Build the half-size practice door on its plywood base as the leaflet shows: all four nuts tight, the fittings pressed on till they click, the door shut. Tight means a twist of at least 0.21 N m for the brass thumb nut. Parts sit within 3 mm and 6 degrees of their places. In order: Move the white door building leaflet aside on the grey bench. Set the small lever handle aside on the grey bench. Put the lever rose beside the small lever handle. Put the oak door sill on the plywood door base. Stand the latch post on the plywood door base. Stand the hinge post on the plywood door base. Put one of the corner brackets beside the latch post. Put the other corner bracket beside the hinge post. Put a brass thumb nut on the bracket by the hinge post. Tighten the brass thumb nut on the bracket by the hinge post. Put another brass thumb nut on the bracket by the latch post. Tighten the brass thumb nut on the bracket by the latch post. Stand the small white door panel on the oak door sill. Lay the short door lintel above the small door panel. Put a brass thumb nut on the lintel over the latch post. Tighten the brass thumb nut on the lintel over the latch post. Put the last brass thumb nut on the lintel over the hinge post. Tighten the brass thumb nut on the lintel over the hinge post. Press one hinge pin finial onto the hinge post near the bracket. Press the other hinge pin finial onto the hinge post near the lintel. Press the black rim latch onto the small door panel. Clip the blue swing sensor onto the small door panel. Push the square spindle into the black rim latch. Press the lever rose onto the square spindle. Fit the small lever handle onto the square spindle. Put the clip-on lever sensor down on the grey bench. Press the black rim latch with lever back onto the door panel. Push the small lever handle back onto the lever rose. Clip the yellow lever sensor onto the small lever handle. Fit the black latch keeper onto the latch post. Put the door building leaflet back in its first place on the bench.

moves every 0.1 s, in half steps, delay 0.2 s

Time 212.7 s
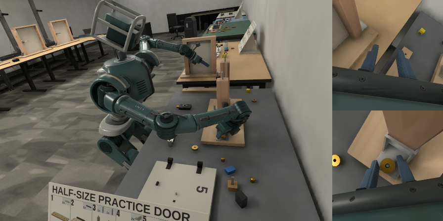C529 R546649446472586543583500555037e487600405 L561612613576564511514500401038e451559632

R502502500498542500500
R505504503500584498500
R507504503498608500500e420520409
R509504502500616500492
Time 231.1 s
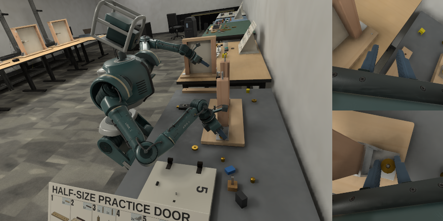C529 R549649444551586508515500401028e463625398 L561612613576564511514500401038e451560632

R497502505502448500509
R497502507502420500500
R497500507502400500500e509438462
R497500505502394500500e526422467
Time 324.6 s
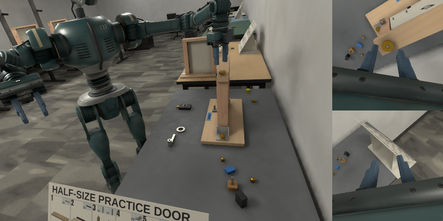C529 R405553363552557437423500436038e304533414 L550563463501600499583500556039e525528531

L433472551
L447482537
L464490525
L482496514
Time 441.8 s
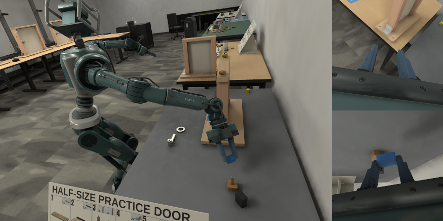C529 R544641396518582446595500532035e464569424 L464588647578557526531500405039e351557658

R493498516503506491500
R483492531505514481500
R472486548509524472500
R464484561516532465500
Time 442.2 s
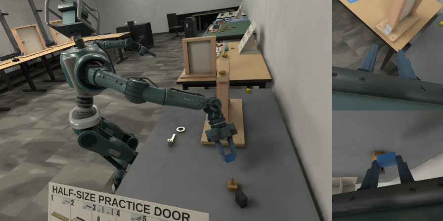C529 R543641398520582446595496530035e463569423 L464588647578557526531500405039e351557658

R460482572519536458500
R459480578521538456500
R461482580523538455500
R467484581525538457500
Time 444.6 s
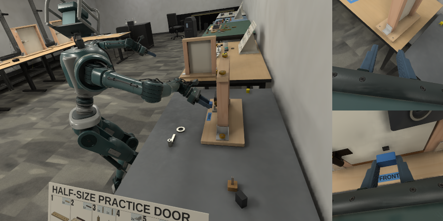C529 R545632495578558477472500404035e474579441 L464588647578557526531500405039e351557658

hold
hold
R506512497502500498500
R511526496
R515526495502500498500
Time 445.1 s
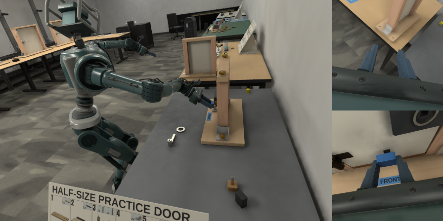C529 R546633495578558477472500404035e474579442 L464588647578557526531500405039e351557658

R515516495502500498500
R510506496
R504502497
hold
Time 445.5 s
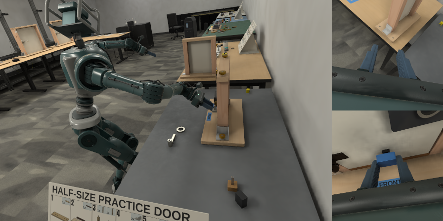C529 R549637494579557477472501404035e474581443 L464588647578557526531500405039e351557658

R500500500
hold
R506502499
R510502498
R512502498
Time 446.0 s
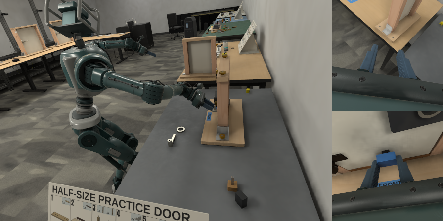C529 R550637494579556478472502404035e474581443 L464588647578557526531500405039e351557658

R514500498
R513500496
R513502496
hold
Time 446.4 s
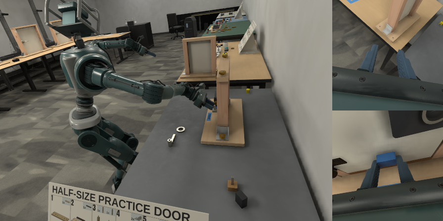C529 R553638493579556478472502404035e474581444 L464588647578557526531500405039e351557658

hold
hold
R508502499500502498514
R508502499500502498511
hold
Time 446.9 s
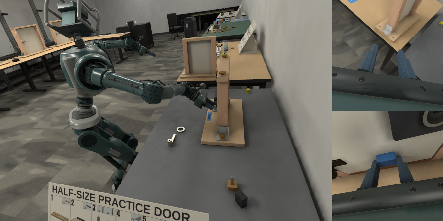C529 R553638493579557478472502404035e474581443 L464588647578557526531500405039e351557658

hold
R494496499
R480486503
R459472511
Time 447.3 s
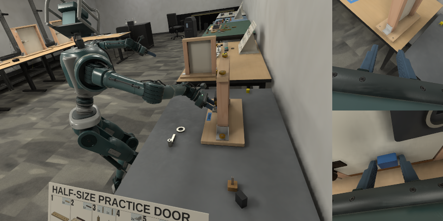C529 R554638493580556478472502404046e475581444 L464588647578557526531500405039e351557658

R440458515e494480479
R420454508e491478473
R404458498e483484462
R401466489e481486463
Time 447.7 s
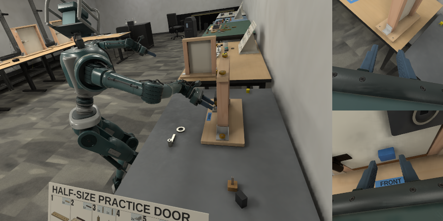C529 R546632495580556478472502404046e474579441 L464588647578557526531500405039e351557658

R408470486
R425476487
R445484489
R468492493
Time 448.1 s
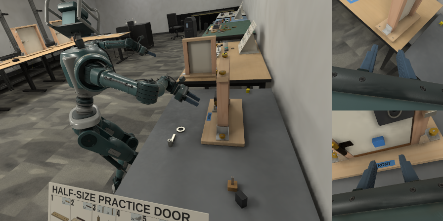C529 R525624493580556478472502404046e470576433 L464588647578557526531500405039e351557658

R487498498
hold
R500500500
hold
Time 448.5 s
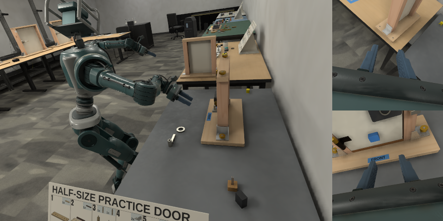C529 R517622492580556478472502404046e468576431 L464588647578557526531500405039e351557658

B501499499
B501495496
B501490491
B501485486
B501480482
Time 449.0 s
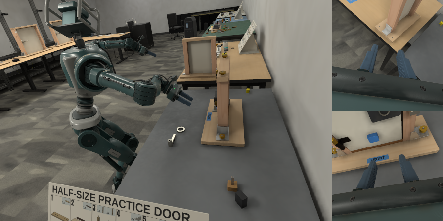C529 R518622491580556477471501404046e469576430 L465588646578557525531500405039e352557657

B501475478
B501471475
B501468472
B501466470
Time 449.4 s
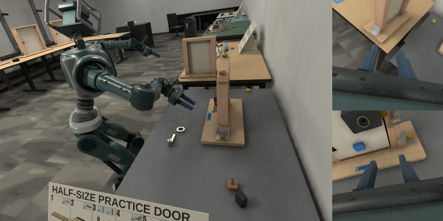C529 R519622476578556473466501406046e467576418 L475588634579557521526500403039e362557651

B502465468
B502464468
B502463468
B501464468
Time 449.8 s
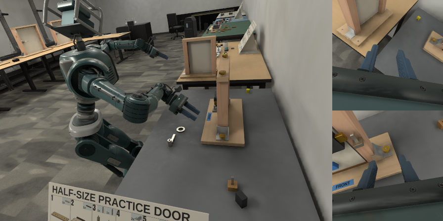C529 R521622450576556466458502409046e463576396 L491588611581557514517500401039e380557638

B501465469
B501467471
B501470473
B501474476
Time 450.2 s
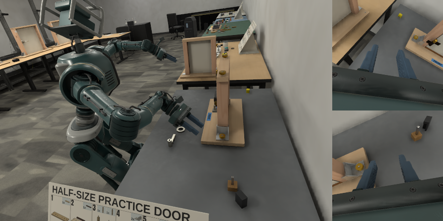C529 R519622421572556459450502414046e457576374 L505588585582557506508500400039e397557622

B501478480
B501483485
B501488489
B501493493
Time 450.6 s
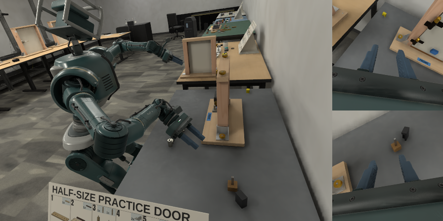C529 R516622400569556454443502418046e451576358 L514588564582557500500500400039e410557610

hold
hold
hold
hold
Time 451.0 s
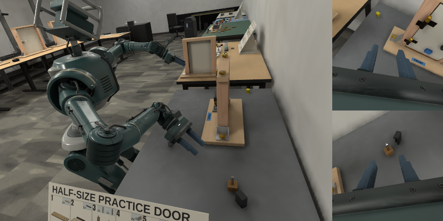C529 R515622394568556452441502419046e449576353 L517588558582557498498500400039e413557606

hold
R508490493514504501487
R516478488530510504486
R524470482545518507500
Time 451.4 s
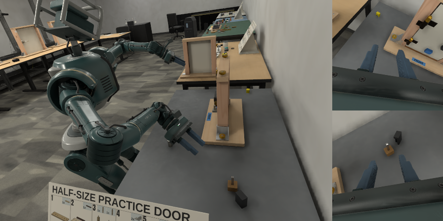C529 R516622394567557453441502419046e449576353 L517588558582557498498500400039e413557606

R531470478553522509500
R536476475557526512500
R539484471554528515500
R544494468553530516500
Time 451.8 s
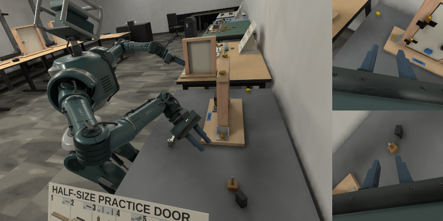C529 R521616390558574467430525433032e444571349 L517588558582557498498500400039e413557606

R546502467552532519500
R542512469549534523500e520496512
R537520472546536525500
R532528475542538527500
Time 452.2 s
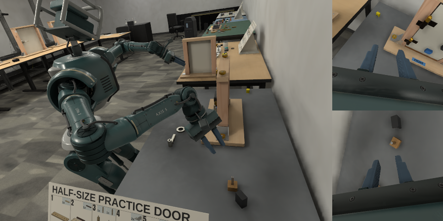C529 R531615383541590488414535464032e444570349 L517588558582557498498500400039e413557606

R528538477540538530500
R524546482538538531500
R519552485534536532500
R512546489525530528500
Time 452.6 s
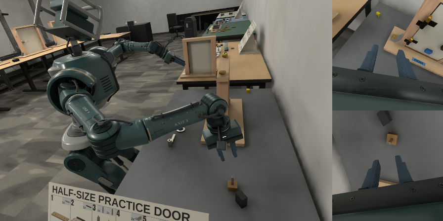C529 R538622378521597510402521499032e452571354 L517588558582557498498500400039e413556606

R508534493516522521500
R504518495509512511500
hold
hold
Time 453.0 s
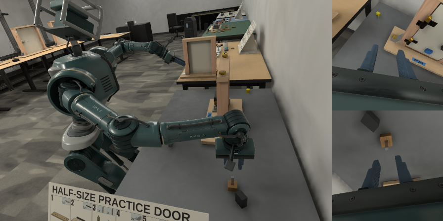C529 R540630376506597525402500521032e461575363 L517588558582557498498500400039e413556606

hold
R500512500500504500500
R501526502500506500500
R503538505499510498500
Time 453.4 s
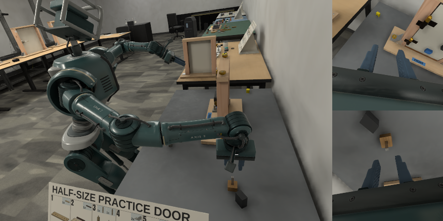C529 R540631376506597525402500521032e462575364 L517588558582557498498500400039e413556606

R501544506497510499500
R500546504500506500500
R501544506500502500500
R500536504
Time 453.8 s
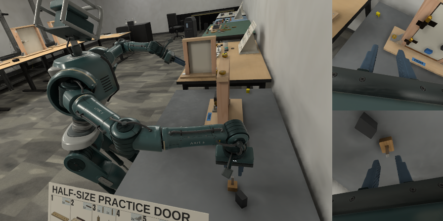C529 R541639377507597524404500528032e462578365 L517588558582557498498500400039e413556606

R500526504
R501514502
hold
hold
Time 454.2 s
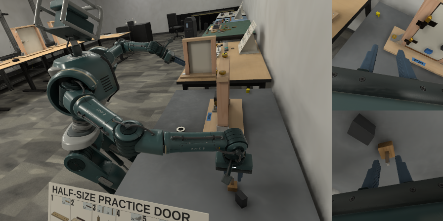C529 R541646378507597524404500528032e462582367 L517588558582557498498500400039e413556606

R500500500500500500468
hold
hold
hold
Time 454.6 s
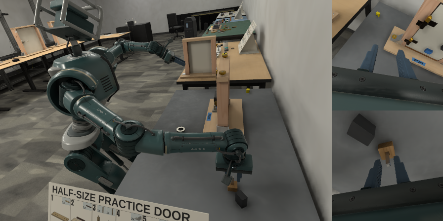C529 R541646378507597524404500528021e463582367 L517588558582557498498500400039e413556606

hold
hold
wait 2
R500482500
R500464500
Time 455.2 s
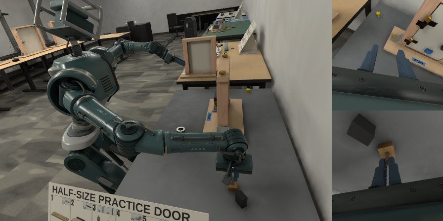C529 R541646378507597524404500528007e463582367 L517588558582557498498500400039e413556606

R499448498
R500440500e497470486
R500448500
R501462502
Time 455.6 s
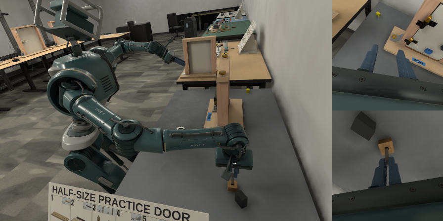C529 R541640378508597524404501528007e462580365 L517588558582557498498500400039e413556606

R500480500
hold
hold
hold
